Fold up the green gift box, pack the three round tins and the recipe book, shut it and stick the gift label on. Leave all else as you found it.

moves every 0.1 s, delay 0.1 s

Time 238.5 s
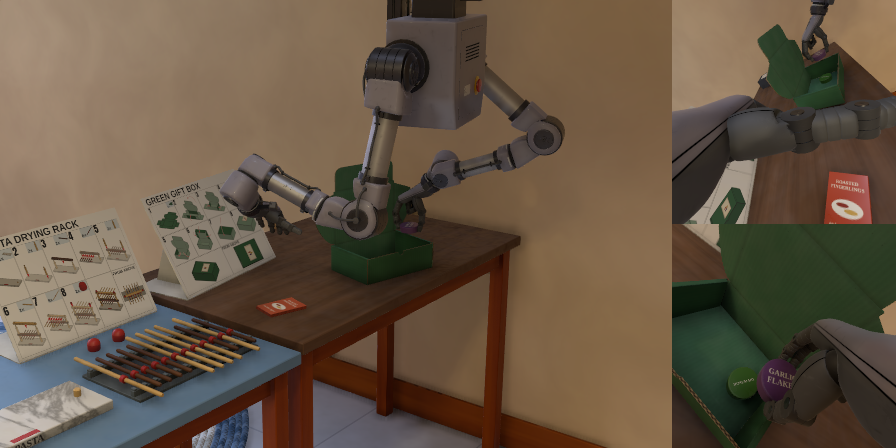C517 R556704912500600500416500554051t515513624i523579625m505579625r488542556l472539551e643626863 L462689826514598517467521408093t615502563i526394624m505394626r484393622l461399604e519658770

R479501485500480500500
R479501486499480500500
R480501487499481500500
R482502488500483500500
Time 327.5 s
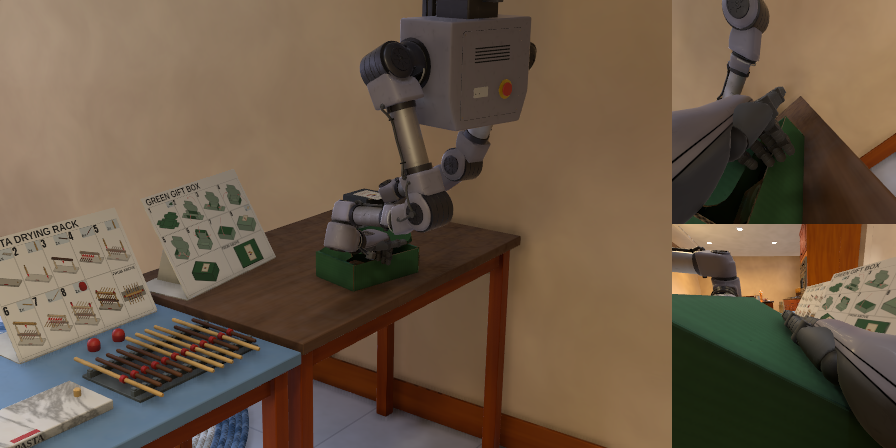C517 R530719893500565424412465469030t556604574i530643597m505654601r480646596l456620588e591652888 L536715859526586543442550435000t555396574i521445625m505445626r489445622l470443610e557653771

R505507496502500497500t501500500m500499501r502486514l500501499 Ll501503500
R505508496503500499500t501499500l500502499 L500499499l500501500
R506510496505500500500r502485515 L500499499500500499500l500499500
R506510496506500501500t499500501 L500499498l499495500
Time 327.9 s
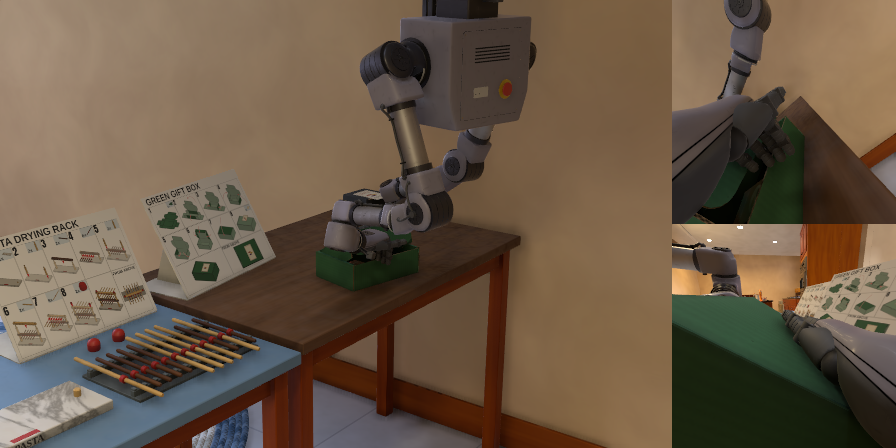C517 R530720893498567426412464469030t557604574i530643597m505654601r480646596l456621586e592652887 L536715859526586543442550435000t555396574i521445625m505445626r489445622l471447609e557653771

R506511496506500501500 L501499498l499495500
R507512495505500501500i500500499 L501498499499500500500l499495500
R507513495505500501500 L501498500l499494500
R507514495505500501500m500499501 L501498500500500500500l498492501
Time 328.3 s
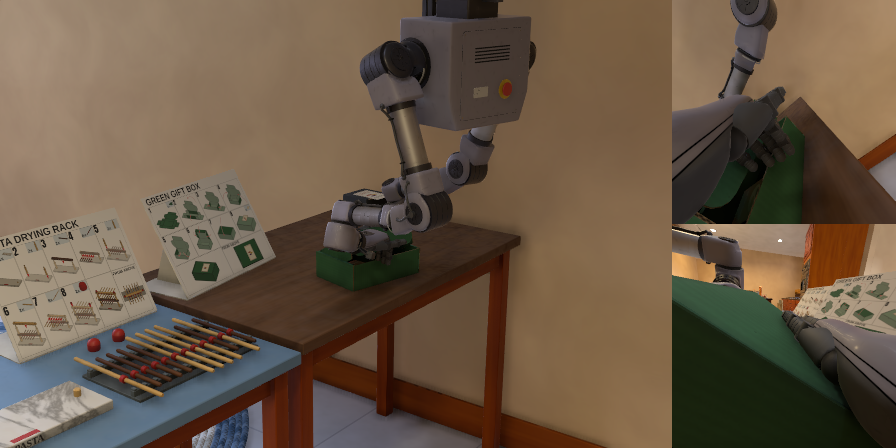C517 R529721893494573432414461466030t555604575i530643597m505654602r480644598l456622585e594654884 L536715858527586542443550435000t555396574i521445625m505445626r489445622l470446608e557653771

R508515494506500502500 Ll498490502
R502500498499500499500t501499500r501487511 L502499499500500500500l499493502
Ri500500501 Ll499495502
Rt500499500m500501499
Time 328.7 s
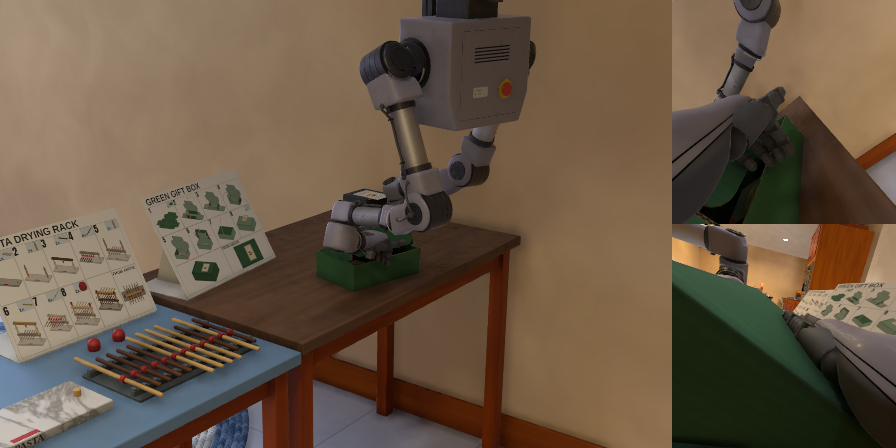C517 R529721894491576436416460464029t555604575i530643596m505653602r480641601l456622585e595654883 L536716858528587541443550434000t555396574i521445625m505445626r489445622l470444608e557653771

Ll500501501
Rt502500500 Ll501503500
Rt504499499r501492507 Ll501504500
R504504498t503500499r501493506 Ll501504500
R505506497t498501500r501494505 L500499499501501500500l501503500
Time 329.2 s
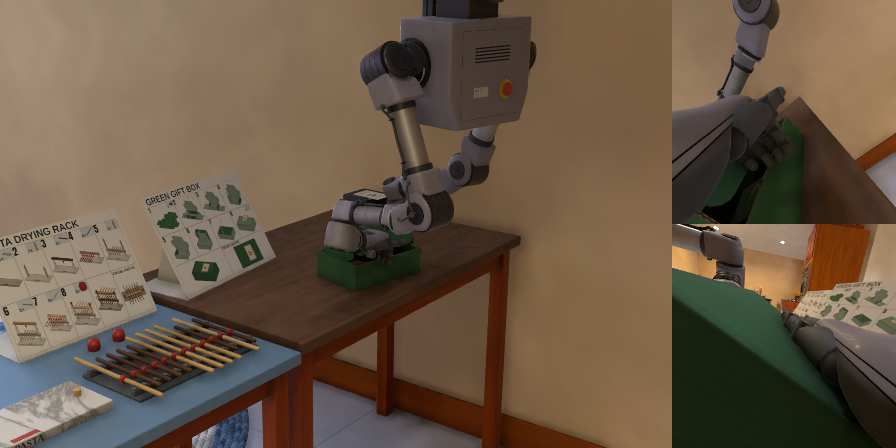C517 R529720894491575434416459465031t557603574i530643597m505654602r480639603l456622585e595654883 L536715858528587541443549434000t555396574i521445625m505445626r489445622l470445609e557653771

R506507496501500498500t499501500r501494505 L501499499l500501499
R506508496t496501500r501495504 Ll499495500
R507509495501500498500r501495504 L501499499l499495500
R508510495501500498500t498500501r501495505 L500498499501500500500l499495500
